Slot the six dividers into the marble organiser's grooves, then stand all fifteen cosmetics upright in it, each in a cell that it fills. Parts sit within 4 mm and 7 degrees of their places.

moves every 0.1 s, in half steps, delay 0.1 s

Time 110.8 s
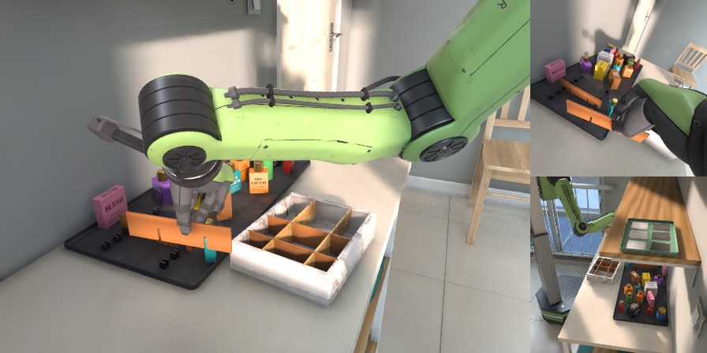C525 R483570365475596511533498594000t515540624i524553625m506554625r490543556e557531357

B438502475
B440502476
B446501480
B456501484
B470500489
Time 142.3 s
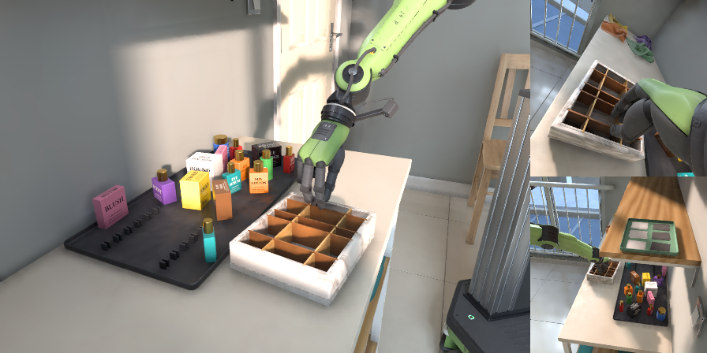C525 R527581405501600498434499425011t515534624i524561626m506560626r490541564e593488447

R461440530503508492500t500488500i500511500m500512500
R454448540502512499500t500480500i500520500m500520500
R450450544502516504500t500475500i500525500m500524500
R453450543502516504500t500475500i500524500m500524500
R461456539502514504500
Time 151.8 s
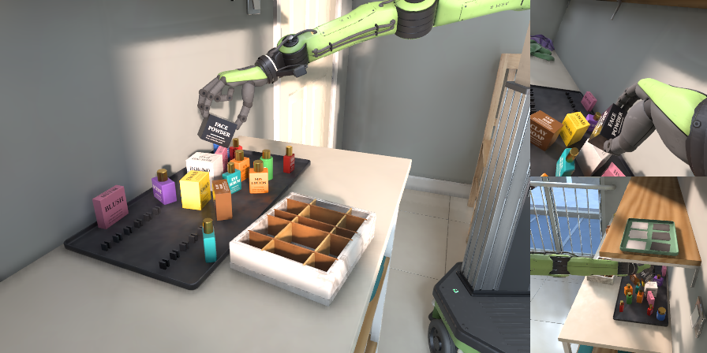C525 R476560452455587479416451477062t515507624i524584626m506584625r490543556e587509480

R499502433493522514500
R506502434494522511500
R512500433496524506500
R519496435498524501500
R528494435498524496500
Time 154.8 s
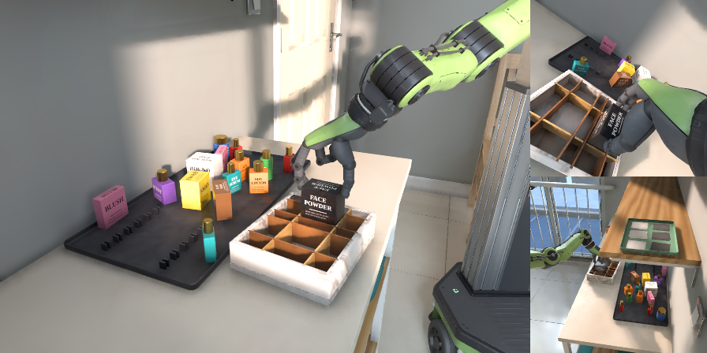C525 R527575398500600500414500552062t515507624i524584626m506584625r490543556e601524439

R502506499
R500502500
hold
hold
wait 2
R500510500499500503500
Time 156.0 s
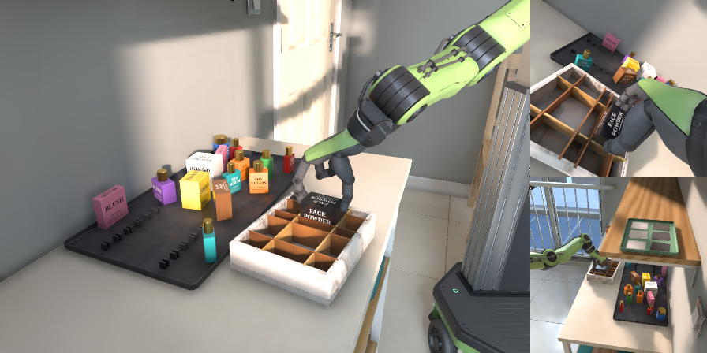C525 R527583398499600499414500551062t515507624i524584626m506584625r490543556e602526439

R500512500
R500508500t501512500
R500504500500500500500
hold
hold
R500500500t500506500i500497500m500497499
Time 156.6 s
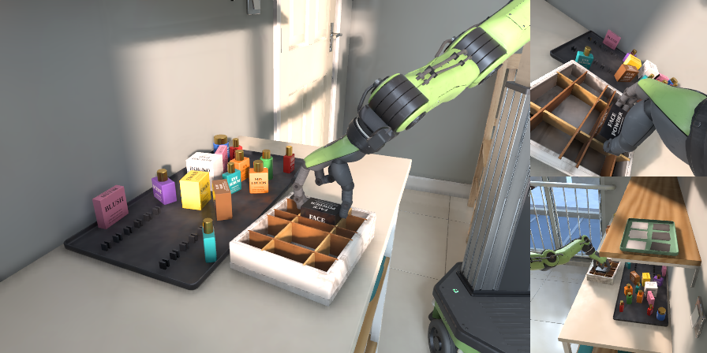C525 R527585398499600498414500551064t515506624i524584626m506584625r490543556e602527438

R500498500t499500500i500499500m500499500
R500496500t500499500i500502500m500502500
Rt500498500i500503500m500503500
R502494499t500498500i500503500
R502492499
R500486500t501500500m500502500r500499503
R500478500502500499500t500501500i500501500r500498504
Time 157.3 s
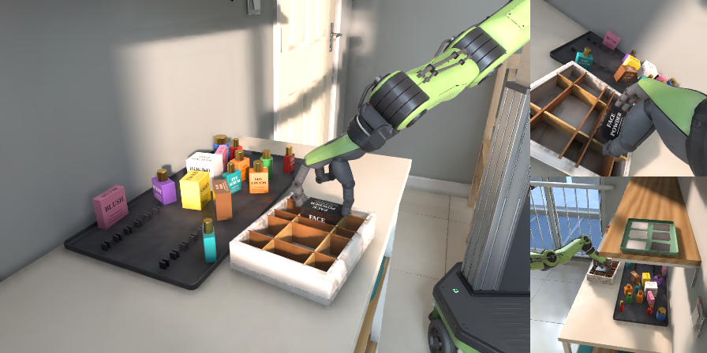C525 R527583398499600499414499551069t515503624i524588626m506588625r490543556e602527439

R500468500r500499505
R501460497502500499500r500499506
R505456487502494499500r500499505
R512460473502486499500t500505500i500497500m500496500r500499505
R518476457502476499500t500507500i500495500m500493500
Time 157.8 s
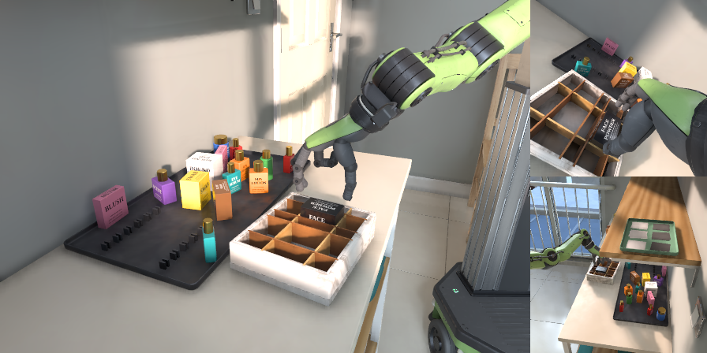C525 R528573395499600500412499547068t515505624i524588626m507588625r490540565e601525439

R523496444500468500500t500505500i500498500m500498500r500500501
R527508438500462500500i500498500m500498500
R529508437500462500500t500505500i500496500m500495500
R531502436500464500500m500495500
R533496435500464500500t500504500i500495500m500496500
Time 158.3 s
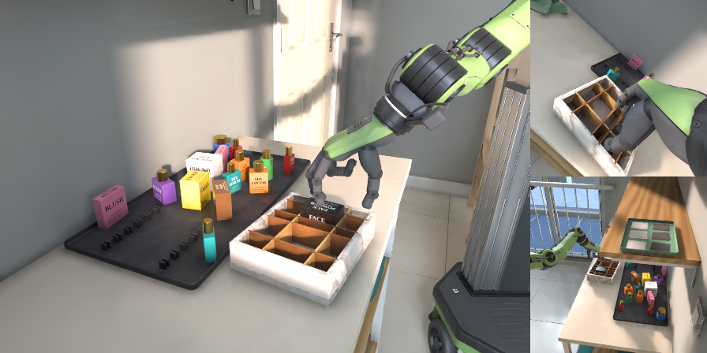C525 R535573380499600501402499518053t515513624i524582626m506580625r490540566e604528436

R535502436502462499500t500502500i500499500m500499500
R535512441503464501500t500507500i500497500m500497500r500500498
R534520452503470501500t500501500i500499500m500499500r500499500
R527522466501478502500t500505500i500496500m500497500r500500499
R515516480500486500500t499497500i500500499m500501500r500500501
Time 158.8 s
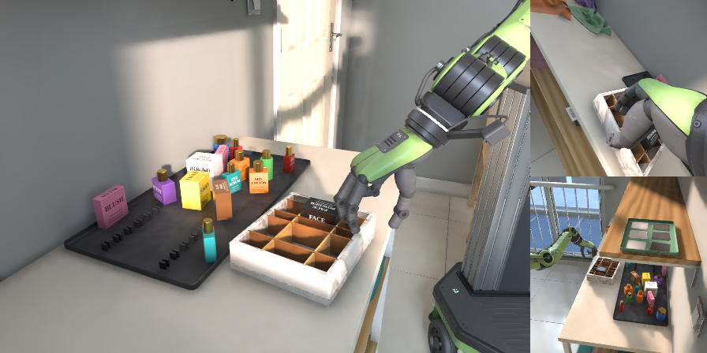C525 R543577367498600502401498489045t516518624i524578626m506577625r490540565e609531432

hold
Ri500501500
Rt500499500
hold
hold
R500500500
hold
R500500500
R500500500
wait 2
B501500498
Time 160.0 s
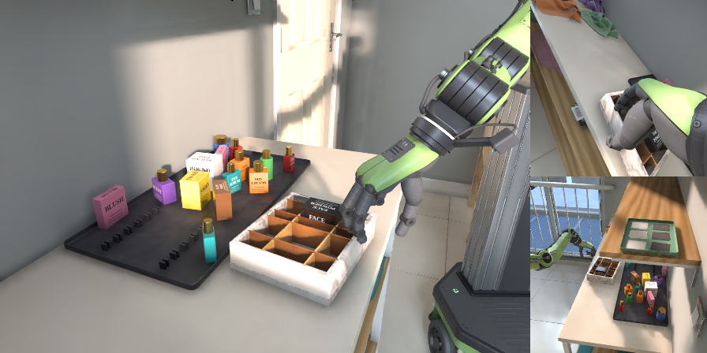C525 R543578366498600502401499486048t515515624i524578625m506579625r490540566e609531431

B505500492
B511500483
B518500473
R497502499 B523499464
B528499456
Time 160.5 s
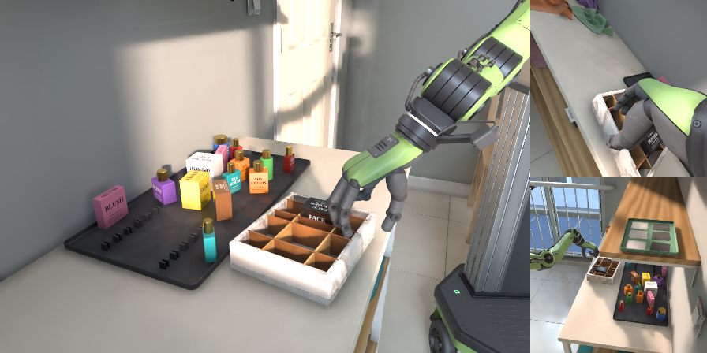C525 R536577371498600502400498492048t515515624i524578625m506579625r490540566e605531433

R499500503 B534499449
B539498443
B542498434
R498502501500502500500 B545497428
R497500503 B548497424
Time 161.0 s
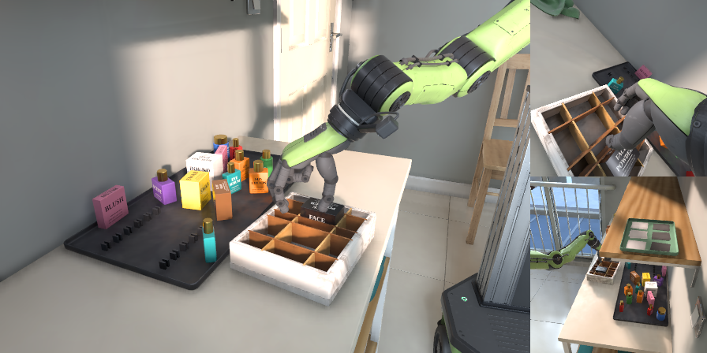C525 R512578392499600503401498514048t515515624i524578625m506579625r490540566e591531438

R497500503500500500500 B550496420
B551496418
B553496416
B553496417
B553496417
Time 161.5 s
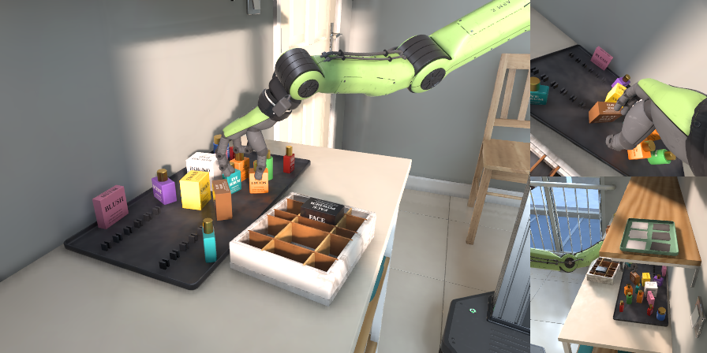C525 R486578429500600503410498543048t515515624i524578625m506579625r490540566e575531450

B551496418
B549496422
B547496426
B544496431
B539497438
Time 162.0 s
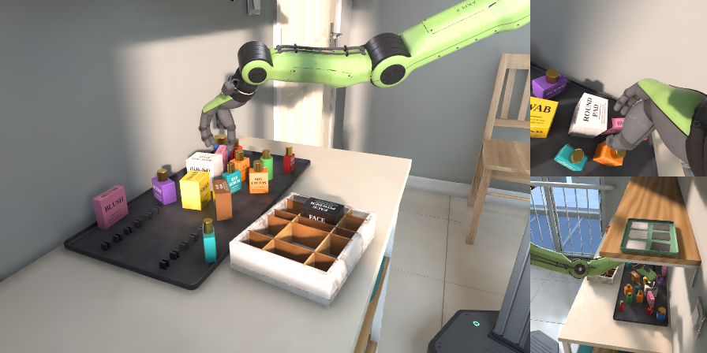C525 R473578472501600503426498567048t515515624i524578625m506579625r490540566e565530465

R502498499 B535497446
B530498454
R502498499 B525498462
R501500497 B520498471
B514499479
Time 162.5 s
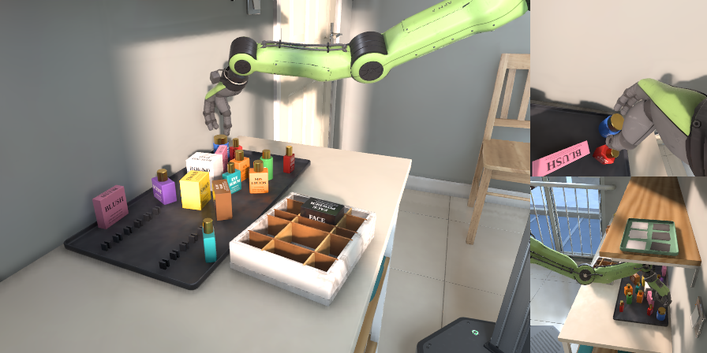C525 R471578499501600503439499579048t515515624i524578625m506579625r490540566e560531475

B508499489
R501498497
hold
hold
hold
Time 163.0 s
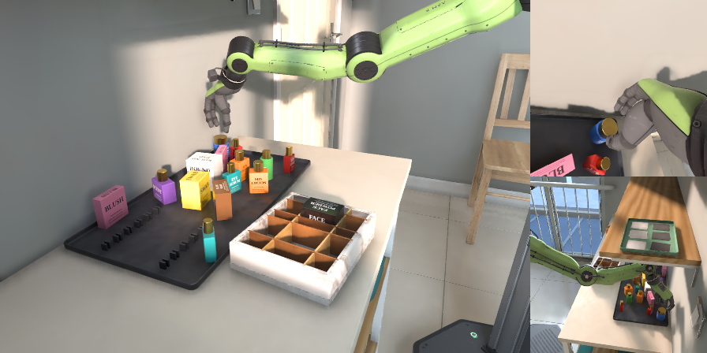C525 R471578502501600502441499581048t515515624i524578625m506579625r490540566e560531475

R500500500
hold
hold
hold
hold
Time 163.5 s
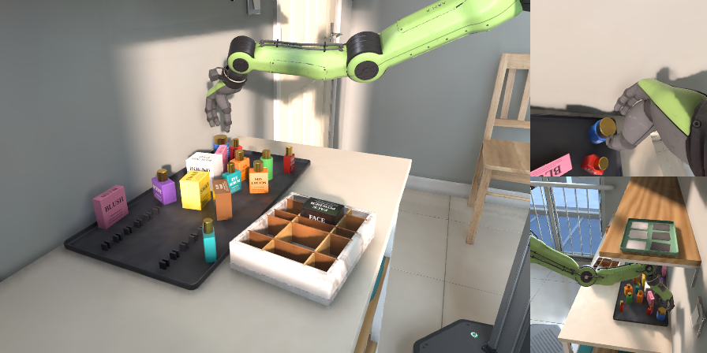C525 R471578503501600503441499581048t515515624i524578625m506579625r490540566e560531476

hold
R497514499498500501500 B500500500
R496530500496502502500
R497536499496500502500
R497532499t500505500i500496500m500496500
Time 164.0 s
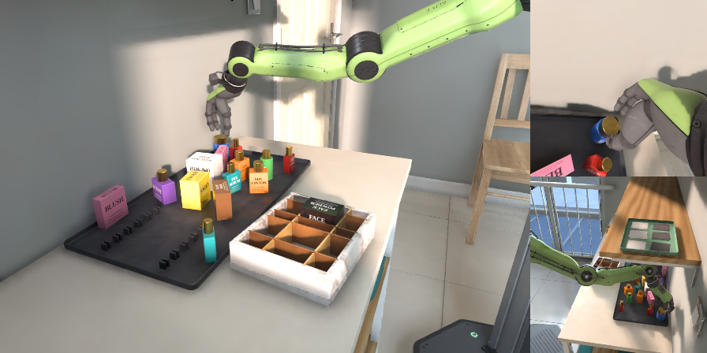C525 R471582503500600501442500581048t515515624i524578625m506579625r490540566e559531475

R500526500498498501500i500495500m500495500
R500518500t500505500i500495500
Rt500504500i500495500m500495500
R500502500t500504500i500495500m500495500
Rt500504500i500495500m500495500
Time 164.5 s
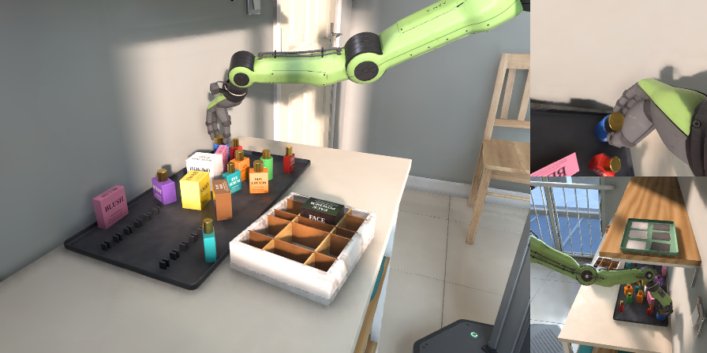C525 R470587503500600500441500581034t515522625i524571625m506571625r490540566e559531474

Rt500499500i500497500m500495500
R502500499t500503500i500499500m500499500
Rt501508498i499497499m500499499r500500498
Rt501514497i499496499m500497499r500500497
Rm500496498
Ri499493499m500494499r500500497
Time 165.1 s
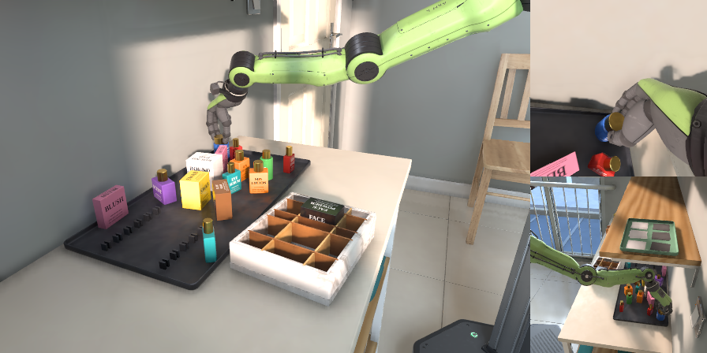C525 R471587503500600500441500581031t515524624i524569626m506570625r490540563e559531474

R500490500m500494498r500500497e500490500
R500474500e500474500
R500456500r500500497e500460500
R500446500e501454502
R502442499r500501497e501454502
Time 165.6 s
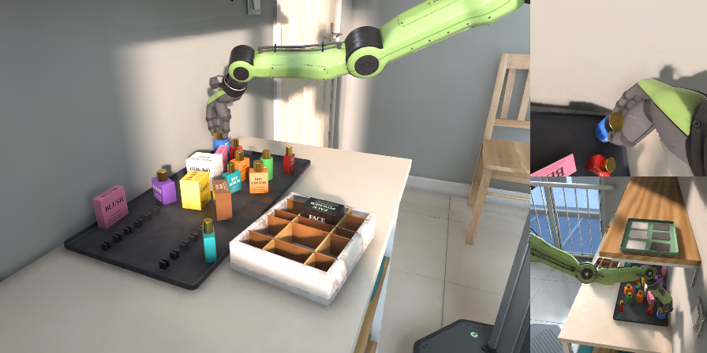C525 R470580503500600500441500581031t515523624i524569626m507569625r490540559e559524474

R502448499e501454502
R500454500e500454500
R500462500r500501499e499456498
R502474499e499464498
R502490499
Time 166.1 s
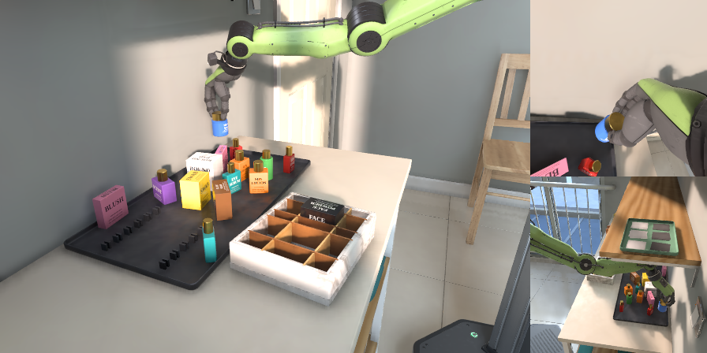C525 R470568503500600500441500581031t515523624i524569626m507569625r490542557e559512474

Rr500501499
hold
hold
hold
R499480498
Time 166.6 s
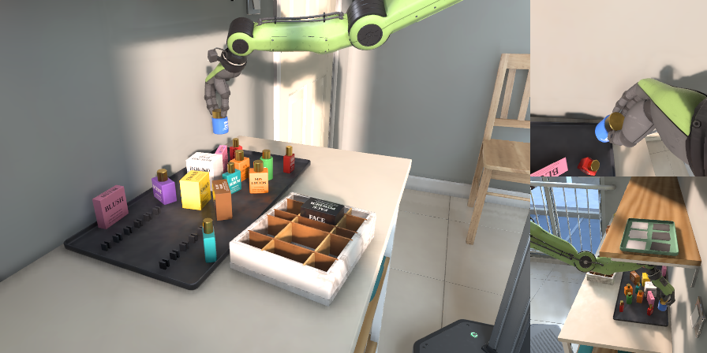C525 R471568503500600500441500581031t515523624i524569626m507569625r490543556e559512474

R499466498502502499500
R499456498
R501458497502502499500
R501472497
R502490499
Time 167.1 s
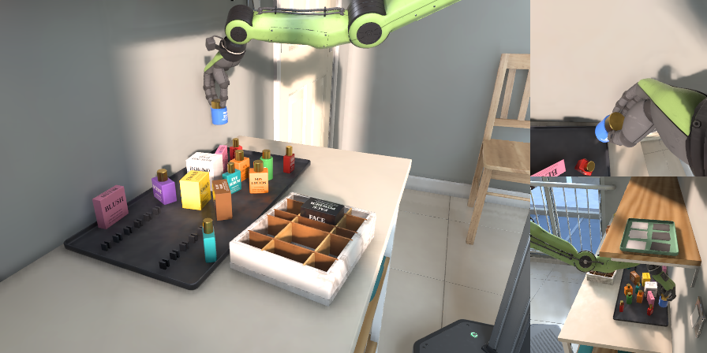C525 R470559503500600501442499582031t515523624i524569626m507569625r490543556e559511475

hold
hold
R500498500
hold
B493500503
B480500507
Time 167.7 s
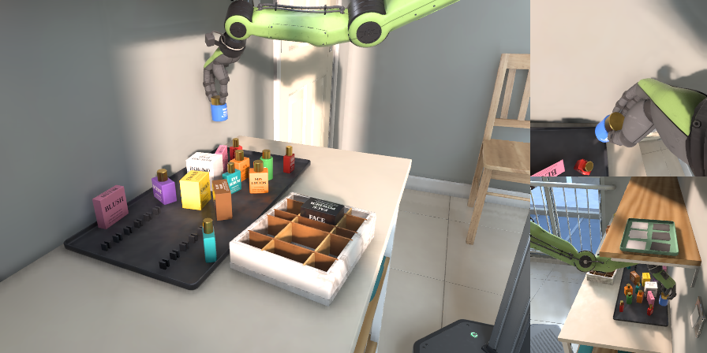C525 R470559502501600501442499581031t515523624i524569626m507569625r490543556e560511475

B465500511
B454500512
B444500516
B438499520
R499500498 B436499522
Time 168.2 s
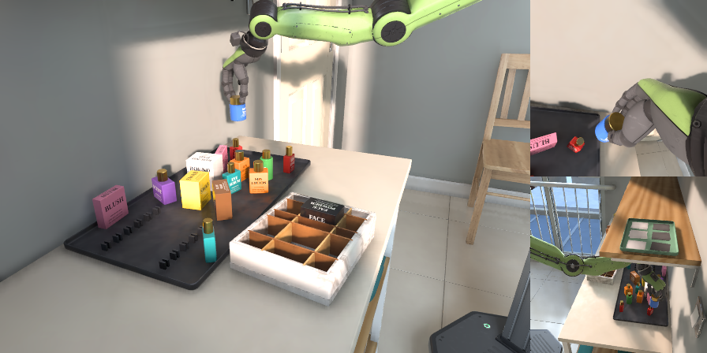C525 R488559503500600501437499578031t515523624i524569626m507569625r490543556e578511481

B438499522
B443499520
B451499518
B463500513
B476500508
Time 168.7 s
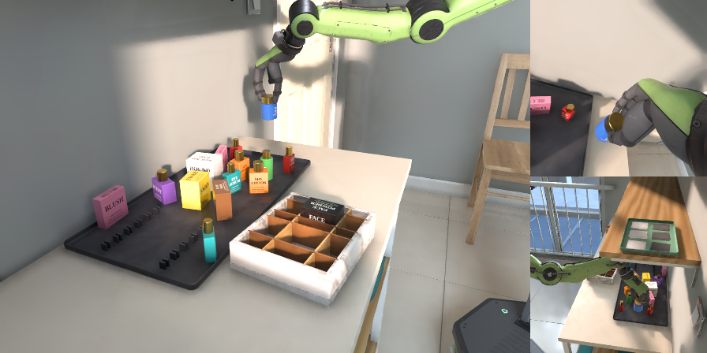C525 R507558504500600501432499573031t515523624i524569626m507569625r490543556e598511488

hold
hold
hold
hold
hold
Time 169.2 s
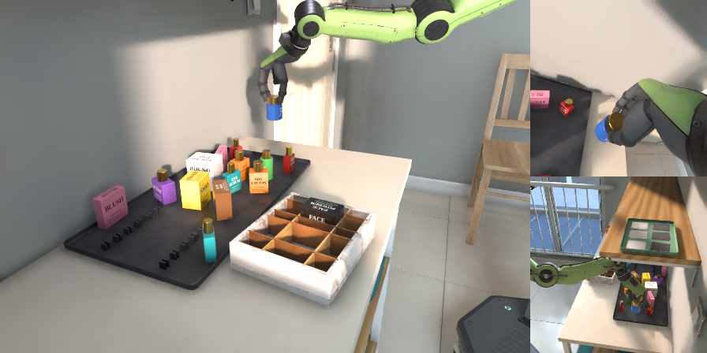C525 R508559503500600501432500573031t515523624i524569626m507569625r490543556e600511489

hold
hold
hold
hold
hold
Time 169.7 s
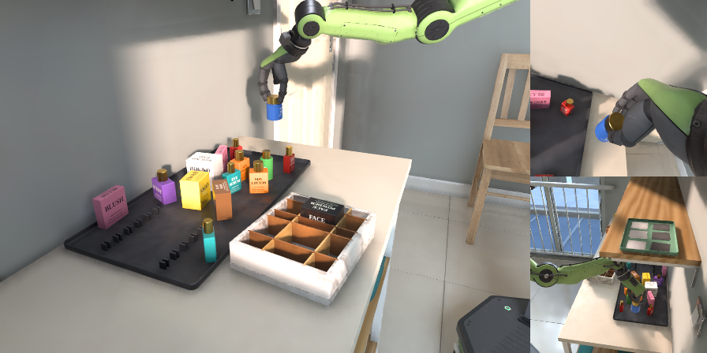C525 R508559503500600501431500573031t515523624i524569626m507569625r490543556e600511488

hold
R494502472498492501500
R487504440497482499500
R483504413497474499500
R481502403496470502500
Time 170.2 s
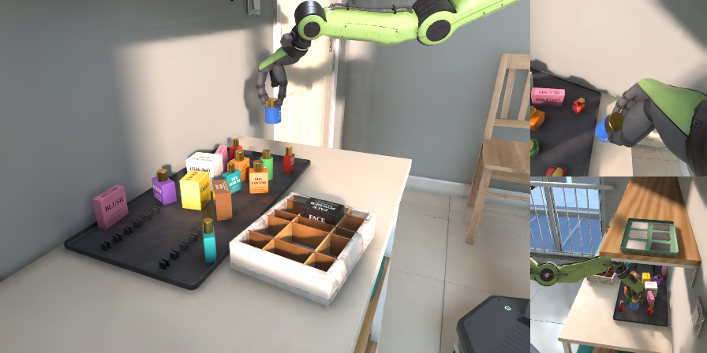C525 R506560493501600499424501565031t515523624i524569626m507569625r490543556e599512484

R483502398496470502500
R485502397496470502500
R488500394497468503500
R490500393497468503500
R493496396497470503500
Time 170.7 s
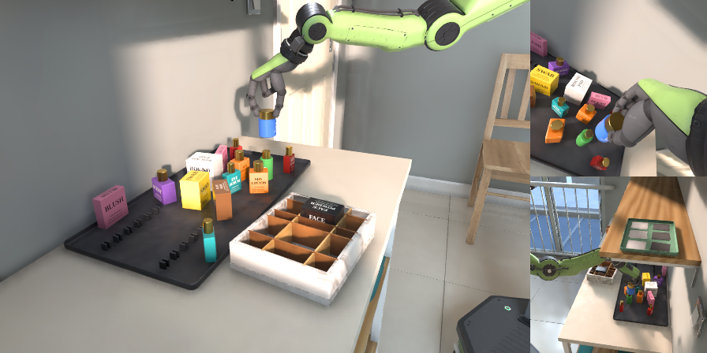C525 R502560466499600497409501541031t515523624i524569626m507569625r490543556e598514472

R495494395497470503500
R499496395499470503500
R503498394499470503500
R508500394500470504500
R512504394500470504500
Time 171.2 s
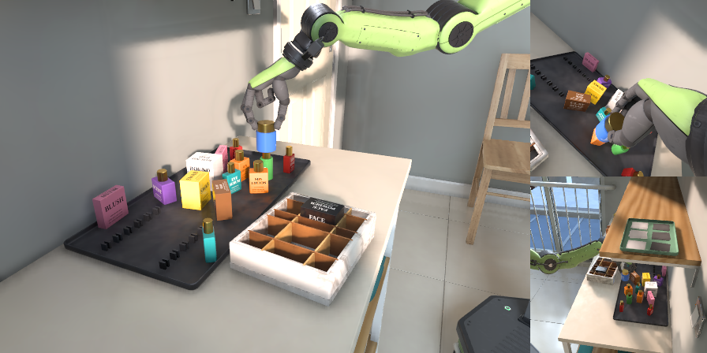C525 R503560439497600496401498515031t515523624i524569626m507569625r490543556e599514460

R519510395501470502500
R524514397501470502500
R530520399502470499500
R535524406502472499500
R533522417502476499500
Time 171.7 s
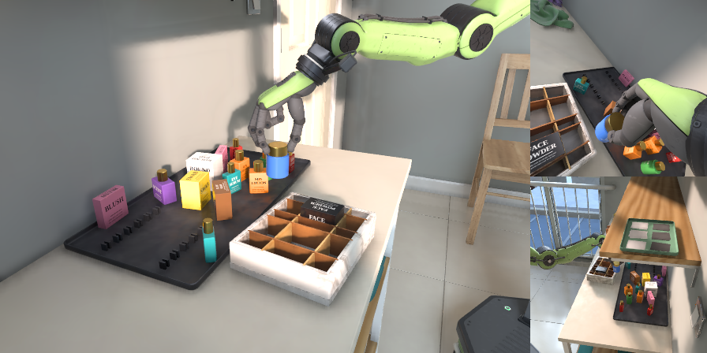C525 R509564413498600497401497488031t515523624i524569626m507569625r490543556e602516448

R530520439502482499500
R515508465500490500500
hold
hold
hold
R503504503499502498500
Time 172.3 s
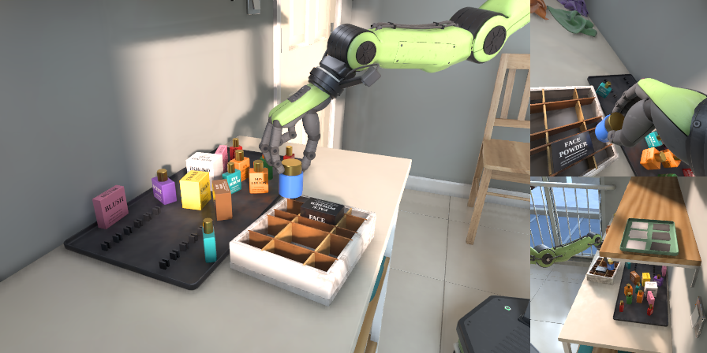C525 R513567405498600497402498479031t515523624i524569626m507569625r490543556e604517444

R507508506499504498500
R505510507
R502510504
R501516502
R500524500
